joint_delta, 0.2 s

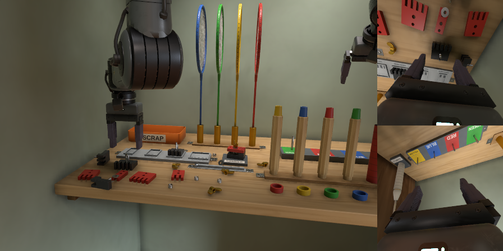R joints -2 19 0 123 -68 -79 88, 460 -256 268, 57 -8 -82, 16 99 2, 94. L joints -8 -5 32 99 -9 -89 -22, 328 414 72, 0 0 -100, -2 100 0, 70. Torso joints 535. Base. Camera -450 80 318, 96 18 -22, 19 -98 1

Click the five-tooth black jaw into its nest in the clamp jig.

L500504497480504518505500 B500500500
